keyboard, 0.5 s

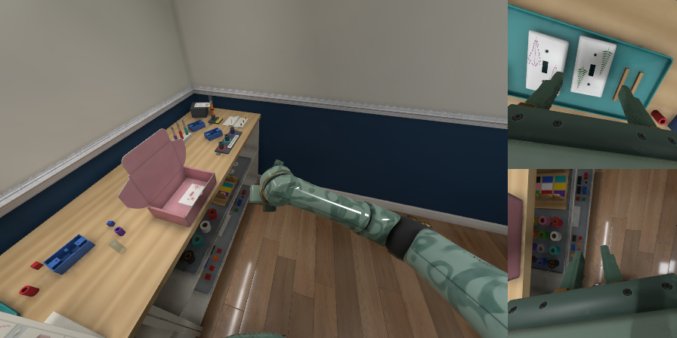R 32 473 346, -13 88 45, 99 12 4, 26. L -748 506 -52, -12 99 4, 26 -1 97, 85. Base. Head -2 43. Camera 592, 0 68 73, 100 0 0

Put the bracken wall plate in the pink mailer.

L> a7 f55 w3 x4
